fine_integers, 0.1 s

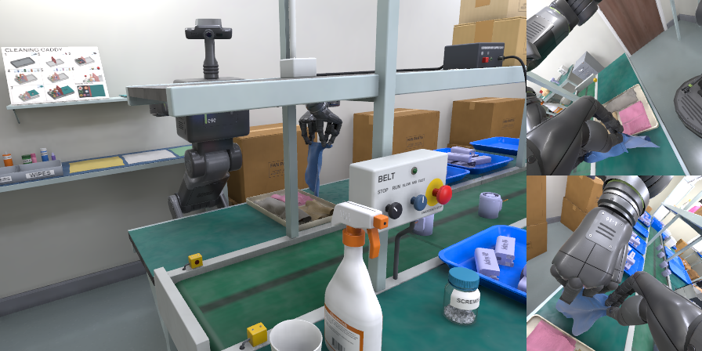R 491 223 214, -7 0 -100, -5 100 1, 0, tips 14 39 125, 24 51 126, 6 52 126, -10 43 56, -22 41 51. L 404 216 208, 6 -2 -100, -18 98 -4, 0, tips 14 -36 126, 23 -48 125, 7 -49 126, -10 -43 56, -22 -42 51. Base. Camera 1482 -620 461, -83 49 -27, 51 86 -5
49111,22342,21383,728,-30676,-99,0,1401,3925,12524,2408,5075,12576,569,5215,12560,-1002,4285,5599,-2178,4146,5116,40416,21626,20831,-2871,30672,-471,0,1394,-3551,12559,2321,-4779,12490,693,-4903,12550,-994,-4270,5591,-2206,-4187,5103,0,0,0

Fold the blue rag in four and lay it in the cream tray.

49218,20633,20651,594,-30667,-92,0,1660,6026,11702,2105,4047,12179,524,4330,12117,-1032,4241,5620,-2113,4067,5137,40410,20028,20206,-2733,30685,-354,0,1655,-5832,11759,2060,-3918,12140,531,-3999,12054,-1004,-4290,5567,-2170,-4188,5099,0,-3,2
